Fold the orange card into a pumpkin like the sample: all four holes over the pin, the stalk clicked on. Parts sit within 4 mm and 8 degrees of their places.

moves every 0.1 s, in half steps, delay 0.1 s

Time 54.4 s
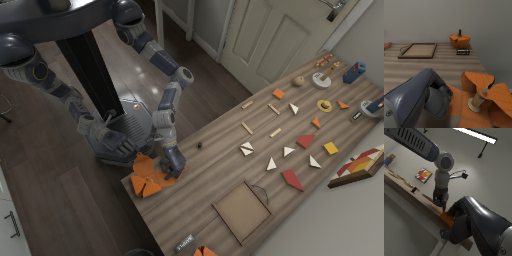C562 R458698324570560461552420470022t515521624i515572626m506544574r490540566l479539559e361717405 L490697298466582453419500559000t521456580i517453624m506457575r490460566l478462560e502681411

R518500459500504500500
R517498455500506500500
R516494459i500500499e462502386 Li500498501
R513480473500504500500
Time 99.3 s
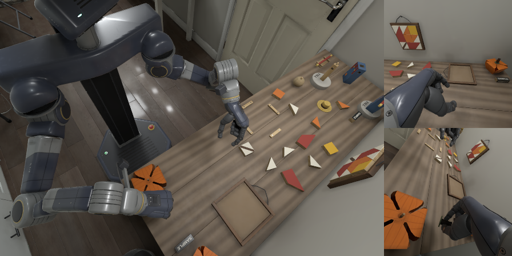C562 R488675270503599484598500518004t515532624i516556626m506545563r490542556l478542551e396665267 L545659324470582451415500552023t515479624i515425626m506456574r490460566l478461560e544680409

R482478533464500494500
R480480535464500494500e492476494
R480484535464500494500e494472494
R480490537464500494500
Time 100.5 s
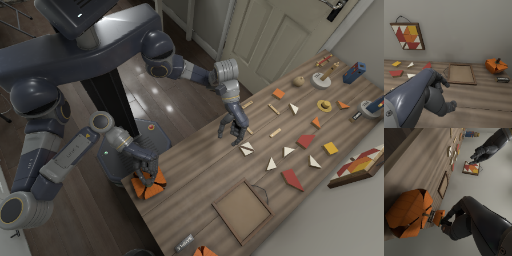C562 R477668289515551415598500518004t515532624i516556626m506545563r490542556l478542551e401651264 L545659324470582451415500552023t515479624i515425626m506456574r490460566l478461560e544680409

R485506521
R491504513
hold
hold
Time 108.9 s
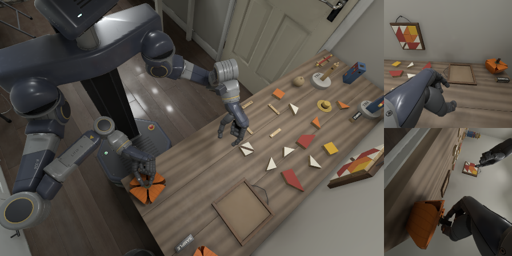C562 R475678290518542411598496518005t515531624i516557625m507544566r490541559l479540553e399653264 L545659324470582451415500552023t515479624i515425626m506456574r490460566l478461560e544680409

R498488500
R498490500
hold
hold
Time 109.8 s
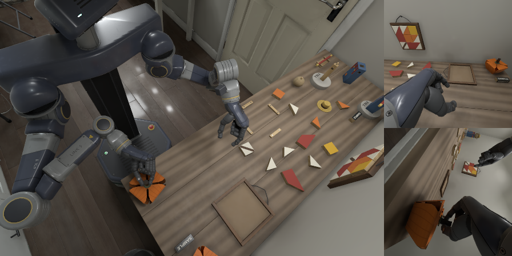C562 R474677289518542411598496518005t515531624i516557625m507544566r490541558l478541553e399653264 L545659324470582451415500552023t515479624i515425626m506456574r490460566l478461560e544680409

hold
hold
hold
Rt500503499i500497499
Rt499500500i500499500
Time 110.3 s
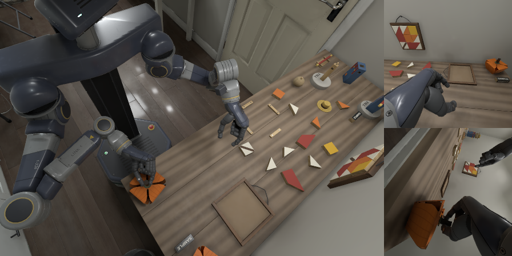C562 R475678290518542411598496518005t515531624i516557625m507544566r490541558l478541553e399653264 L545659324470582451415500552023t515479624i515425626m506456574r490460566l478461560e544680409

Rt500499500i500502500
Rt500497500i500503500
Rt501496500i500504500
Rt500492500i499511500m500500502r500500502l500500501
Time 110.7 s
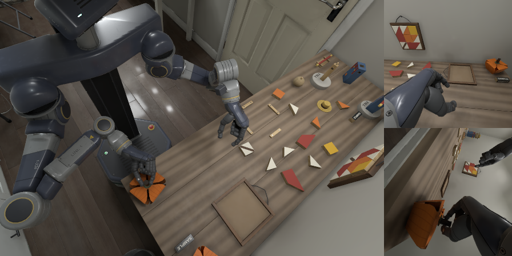C562 R475678290518542411598496518008t515529624i516559625m507544566r490541558l478541553e399653264 L545659324470582451415500552023t515479624i515425626m506456574r490460566l478461560e544680409

Rt500492500i499512500m500499505r500498503l500500503
Rt500495500r500498503l501498505
Ri500505500m500500505r500499503
Rm500500504
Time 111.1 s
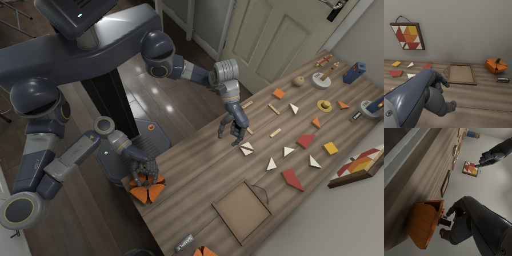C562 R475678290518542411598496518021t515521624i515571625m507543570r490539562l479540557e399653264 L545659324470582451415500552023t515479624i515425626m506456574r490460566l478461560e544680409

Rr500500502l500500502
Rr500500502l500500502
hold
Rr500501501
R498496502r500501501
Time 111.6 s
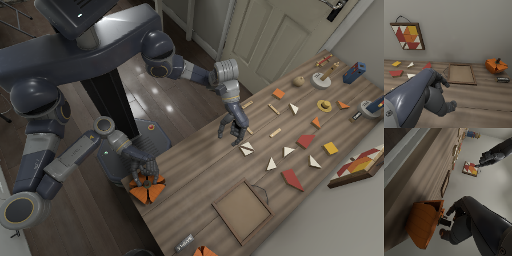C562 R475678290518542411598496518022t515521624i515573625m507543574r490539565l479539559e399653264 L545659324470582451415500552023t515479624i515425626m506456574r490460566l478461560e544680409

R496492508r500501501e510488499
R495482512e514488499
R497470512
R497460510
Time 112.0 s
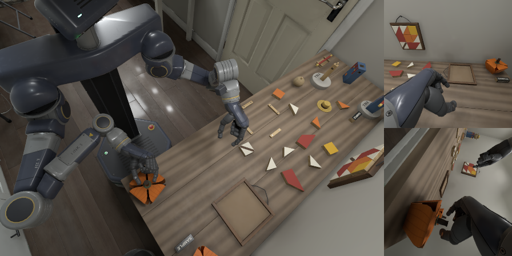C562 R474675291518542411598495518022t515521624i515573625m507543574r490540566l479539560e401651264 L545659324470582451415500552023t515479624i515425626m506456574r490460566l478461560e544680409

R496452506
R498460502
R498480500
hold
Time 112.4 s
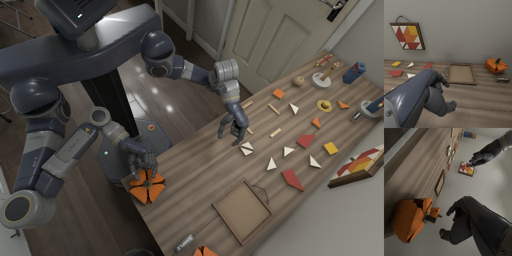C562 R474667292518542411598495518022t515521624i515573625m507543574r490540566l479539560e404649264 L545659324470582451415500552023t515479624i515425626m506456574r490460566l478461560e544680409

hold
hold
B496500500
B484500500
R496498504 B469500500
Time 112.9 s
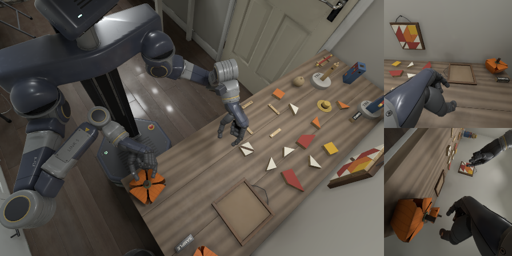C562 R474667292518542411598496518022t515521624i515573625m507543574r490540566l479539560e403648265 L544659325470582451415500552023t515479624i515425626m506456574r490460566l478461560e544680410

B455500500
B448500500
B447500499
B452500499
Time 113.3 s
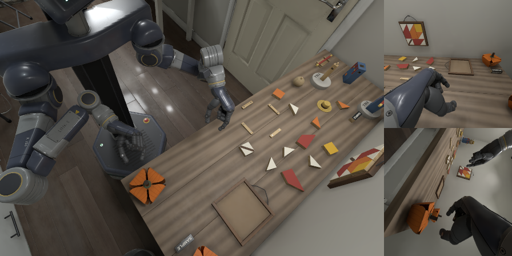C562 R461666310518542411598495518022t515521624i515573625m507543574r490540566l479539560e394648279 L532658342470582451415501552023t515479624i515425626m506456574r490460566l478461560e534680424

B463500500
B479500500
hold
hold
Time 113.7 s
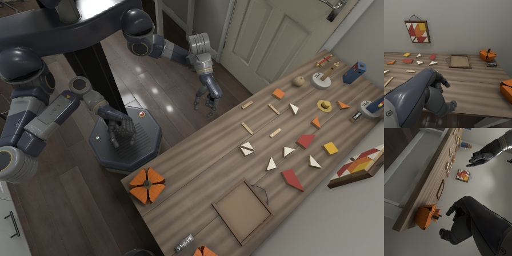C562 R452666321518541411598495517022t515521624i515573625m507543574r490540566l479539560e383649293 L523658353470582451415501552023t515479624i515425626m506456574r490460566l478461560e524680437

hold
hold
hold
hold
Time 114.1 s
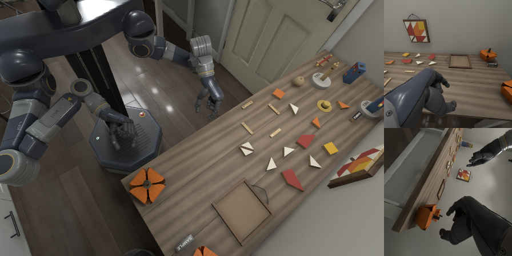C562 R454667319518542411598496517022t515521624i515573625m507543574r490540566l479539560e383649292 L524659351470582451415500553023t515479624i515425626m506456574r490460566l478461560e524680437

hold
hold
hold
hold
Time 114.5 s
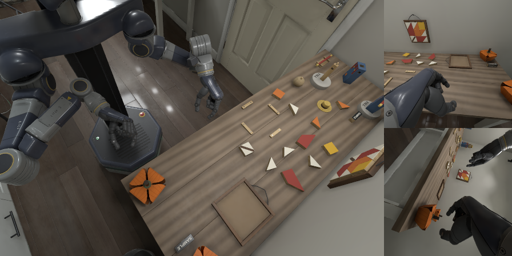C562 R453667320518542411598496517022t515521624i515573625m507543574r490540566l479539560e383649292 L524659352470582451415500553023t515479624i515425626m506456574r490460566l478461560e524680437

hold
hold
hold
hold
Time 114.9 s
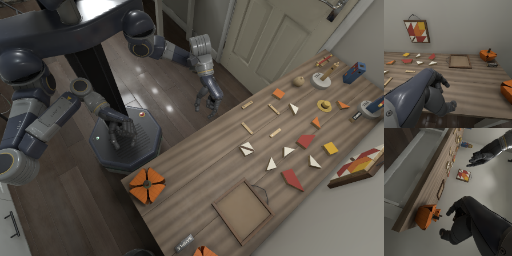C562 R453667320518542411598496517022t515521624i515573625m507543574r490540566l479539560e383649292 L524659352470582451415500553023t515479624i515425626m506456574r490460566l478461560e524680437

hold
hold
hold
hold
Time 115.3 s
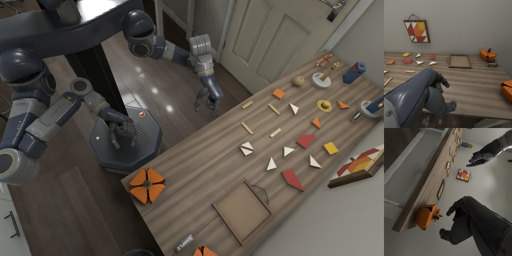C562 R453667320518542411598496517022t515521624i515573625m507543574r490540566l479539560e383649292 L524659352470582451415500553023t515479624i515425626m506456574r490460566l478461560e524680437

done
